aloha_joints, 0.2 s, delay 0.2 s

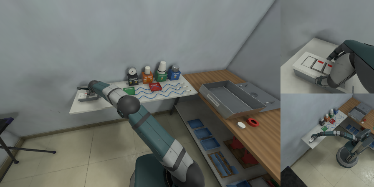R joints -49 58 52 23 45, 567 643 52, -12 51 -85, 97 26 1, 34, tips 15 13 124, 13 78 125, 6 45 63. Torso joints 488. Base. Camera 21 177 623, 71 3 -71, 4 -100 0
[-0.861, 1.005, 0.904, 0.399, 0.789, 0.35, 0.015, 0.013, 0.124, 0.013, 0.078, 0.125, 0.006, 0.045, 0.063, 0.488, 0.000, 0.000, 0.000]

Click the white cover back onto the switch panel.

[-0.861, 1.007, 0.898, 0.401, 0.789, 0.43, 0.015, 0.007, 0.123, 0.013, 0.085, 0.125, 0.006, 0.045, 0.063, 0.489, 0.000, 0.000, -0.001]
